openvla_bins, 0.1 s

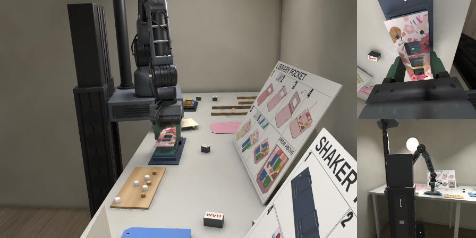R -34 49 1052, 5 96 28, -99 1 13, 57. Base. Camera 401, -5 -96 -28

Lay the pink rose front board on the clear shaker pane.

129 129 128 128 128 128 128 128 128 128
